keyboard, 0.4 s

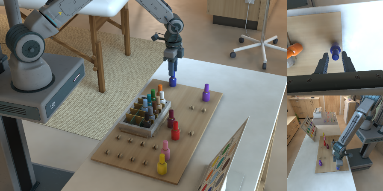R 103 955 1595, 0 100 0, 40 0 92, 32. Base. Camera 1043, -1 56 83, 100 3 0

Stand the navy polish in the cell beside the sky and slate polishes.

> f10 x32
